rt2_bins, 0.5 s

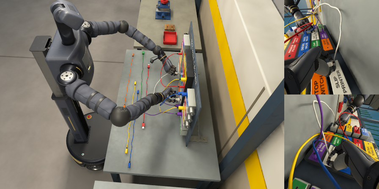R 661 -109 141, 86 -8 -51, 8 100 -1, 5, tips 17 32 124, 16 59 125, 6 45 62, -11 43 56, -22 41 51. L 698 191 78, 81 -9 -58, 10 100 -2, 4, tips 14 -34 123, 16 -61 125, 7 -45 62, -11 -43 56, -22 -41 50. Base. Camera 435 -960 1260, 0 62 -78, 100 -1 0

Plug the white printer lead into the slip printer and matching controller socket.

0 116 130 128 128 130 128 255 128 128 128 128 128 128 128 128 128 128 128 128 128 128 128 128 128 128 128 128 128 255 128 128 128 128 128 128 128 128 128 128 128 128 128 128 128 128 128 128
